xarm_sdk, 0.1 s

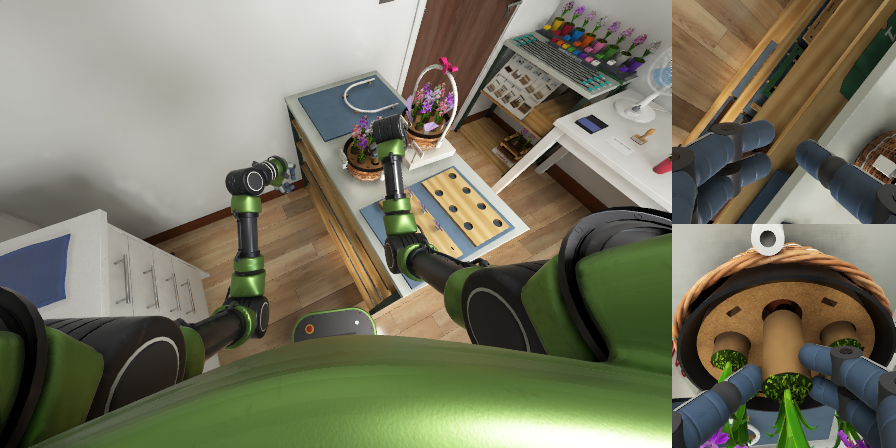R 708 -253 159, 43 15 -89, -31 95 1, 24, tips 0 -21 145, 12 18 146, -12 22 147. L 612 91 152, 33 -24 -91, 74 -53 41, 13, tips 0 16 145, 12 -14 146, -12 -15 146. Base. Camera 97 -8 804, 44 -6 -89, -13 -99 0
right.set_servo_cartesian([708.2, -252.8, 158.8, 179.3, 26.9, -162.0])
right.set_gripper_position(158)
right.move_thumb(0.0, -20.9, 145.1)
right.move_index(11.5, 17.7, 146.4)
right.move_middle(-11.5, 21.8, 146.5)
left.set_servo_cartesian([611.8, 90.8, 151.9, 155.6, 0.3, 54.7])
left.set_gripper_position(90)
left.move_thumb(0.0, 15.8, 145.3)
left.move_index(11.5, -14.5, 146.3)
left.move_middle(-11.5, -14.7, 146.2)
base.move(0.0, 0.0, 0.0)

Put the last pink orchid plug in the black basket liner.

right.set_servo_cartesian([707.1, -253.7, 143.7, 178.4, 26.0, -162.8])
right.set_gripper_position(61)
right.move_thumb(0.0, -12.0, 142.3)
right.move_index(11.5, 12.0, 144.6)
right.move_middle(-11.5, 13.0, 143.8)
left.set_servo_cartesian([611.9, 90.7, 151.8, 155.6, 0.3, 54.7])
left.set_gripper_position(95)
left.move_thumb(0.0, 16.4, 145.3)
left.move_index(11.5, -14.8, 146.4)
left.move_middle(-11.5, -15.1, 146.4)
base.move(0.2, 0.2, 0.0)
